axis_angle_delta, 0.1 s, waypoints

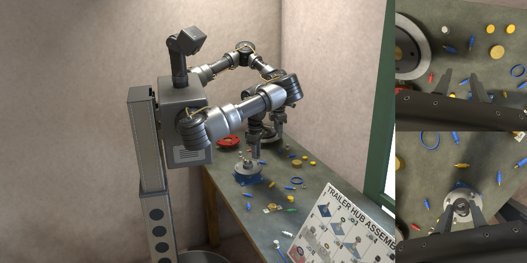R 359 62 142, 0 0 -100, -58 -81 0, 36. L 519 240 141, 0 0 -100, 6 -100 0, 39. Base. Camera -2 -1384 971, 6 90 -43, 99 -11 -9

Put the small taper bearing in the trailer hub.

right position: -3.1 2.8 -1.6; rotation: 0.64 0.76 0.13 0.3; gripper: 2.9
left position: 0.0 -0.1 0.0; rotation: -0.36 -0.23 0.91 0.6
base: 0.0 0.0 0.0
